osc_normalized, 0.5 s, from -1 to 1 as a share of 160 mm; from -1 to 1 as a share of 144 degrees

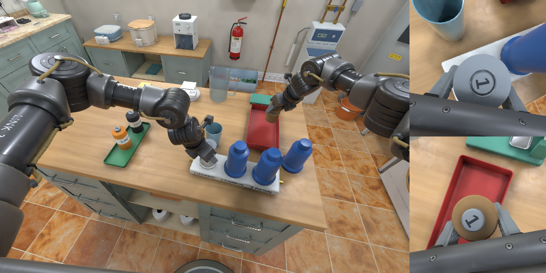R 773 -255 114, 39 16 -90, 38 -92 0, 54. L 516 29 92, 30 -29 -91, -71 -71 0, 67. Base. Head 5 49. Camera 128 7 639, 65 6 -75, 9 -100 0

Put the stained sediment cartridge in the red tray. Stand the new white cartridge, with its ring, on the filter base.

[0.007, 0.002, -0.265, 0.000, 0.001, 0.001, 0.21, 0.000, 0.000, 0.000, 0.000, 0.000, 0.000, -0.35, 0.000, 0.000, 0.000, 0.000, 0.000]
